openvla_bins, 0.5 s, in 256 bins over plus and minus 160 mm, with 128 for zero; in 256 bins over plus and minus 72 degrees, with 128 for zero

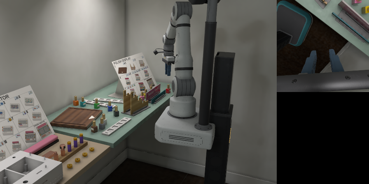R 194 -123 2222, 0 95 31, -26 -30 92, 28. Camera 807, 1 -95 -31

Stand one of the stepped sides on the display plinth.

30 175 137 128 84 113 66
